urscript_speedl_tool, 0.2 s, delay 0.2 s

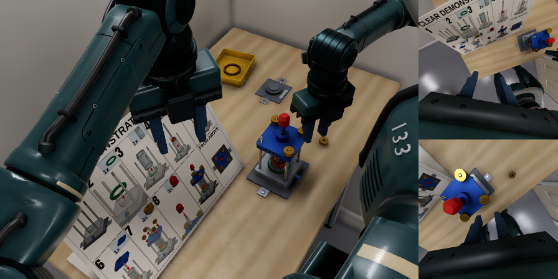R 180 625 541, -1 100 0, 90 1 43, 28. L -65 406 353, 0 100 1, 94 0 34, 44. Base. Camera 794, -5 76 65, 100 6 0

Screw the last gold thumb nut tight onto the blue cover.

speedl(in_tool([0.073, 0.206, 0.195, 0.04, 0.01, -1.63]), a=5) # right
rq_move(191) # right
speedl(in_tool([0.000, 0.000, 0.000, 0.00, 0.00, 0.00]), a=5) # left
rq_move(153) # left
set_base([0.000, 0.000, 0.00])
